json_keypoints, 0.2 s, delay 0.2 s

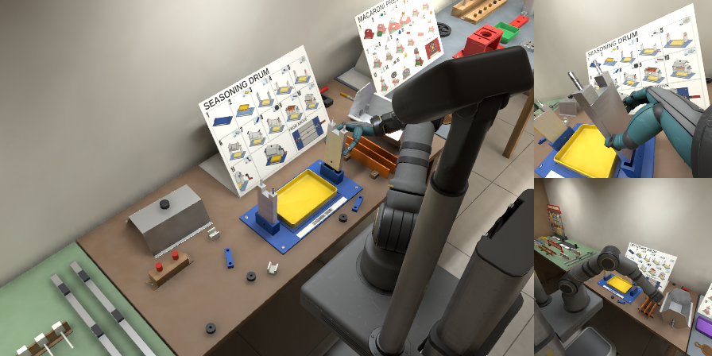R 395 -203 132, 1 91 -42, 100 -1 -1, 52, tips 10 8 104, 19 72 105, 5 72 105. Base. Camera -234 685 1116, 50 -48 -72, -70 -71 -1
{"arm": {"points": [393.7, -312.2, 182.2, 358.7, -202.6, 132.8, 430.3, -203.6, 131.7], "thumb": [10.3, 7.7, 104.4], "index": [19.5, 71.6, 105.2], "middle": [5.1, 72.2, 105.4]}, "base": [0.0, 0.0, 0.000]}

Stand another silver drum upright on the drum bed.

{"arm": {"points": [393.0, -314.4, 167.6, 366.0, -203.4, 121.2, 422.5, -205.0, 119.1], "thumb": [14.5, 43.4, 95.6], "index": [18.4, 53.4, 103.0], "middle": [5.2, 53.4, 101.1]}, "base": [0.0, -0.1, 0.000]}
